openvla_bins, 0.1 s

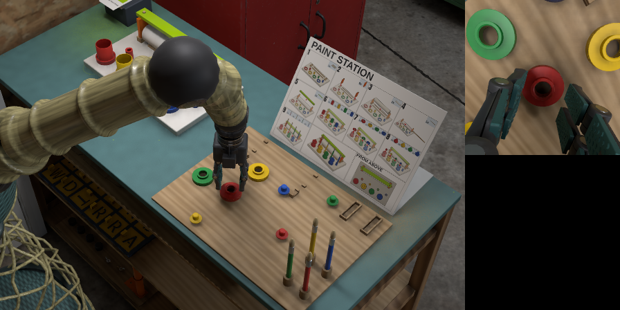R -5 61 1769, 0 68 73, 100 7 -6, 46. Base. Camera 1407, 0 -68 -73

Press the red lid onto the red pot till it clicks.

128 132 133 128 128 128 105 128 128 128
